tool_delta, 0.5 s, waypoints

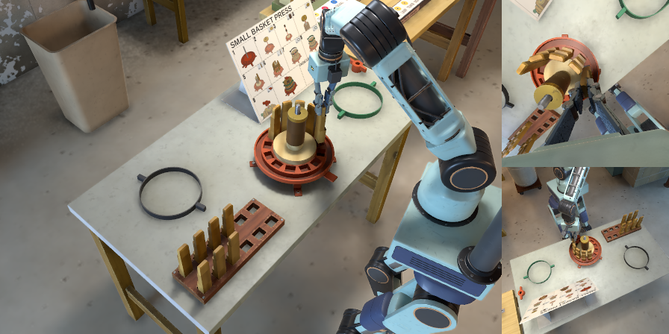R 202 958 1055, -1 100 0, 95 1 32, 11. Base. Camera 1176, 0 76 65, 100 1 0

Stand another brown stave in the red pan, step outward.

R500500530500500499489
